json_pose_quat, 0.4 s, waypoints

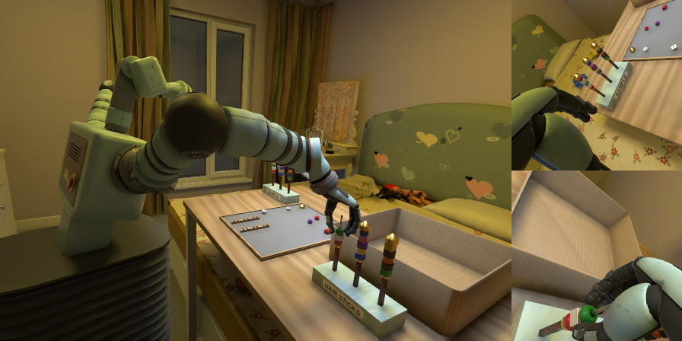R 421 -556 930, -1 0 -100, 72 -69 0, 22, tips 12 22 105, 18 58 106, 3 56 105. L 530 240 1078, 0 0 -100, -77 64 0, 81, tips 13 10 103, 18 -89 104, 3 -90 105. Base. Camera -140 -858 1209, 66 71 -23, 74 -67 5
{"right": {"position": [0.421, -0.556, 0.930], "rotation": [0.000, 0.919, 0.394, -0.003], "gripper": 0.022, "thumb": [0.012, 0.022, 0.105], "index": [0.018, 0.058, 0.106], "middle": [0.003, 0.056, 0.105]}, "left": {"position": [0.530, 0.240, 1.078], "rotation": [0.000, 0.424, -0.905, 0.001], "gripper": 0.081, "thumb": [0.013, 0.010, 0.103], "index": [0.018, -0.089, 0.104], "middle": [0.003, -0.090, 0.105]}, "base": [0.000, 0.000, 0.000]}

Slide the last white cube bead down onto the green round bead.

{"right": {"position": [0.421, -0.556, 0.934], "gripper": 0.031, "thumb": [0.012, 0.017, 0.105], "index": [0.018, 0.062, 0.106], "middle": [0.003, 0.061, 0.105]}}
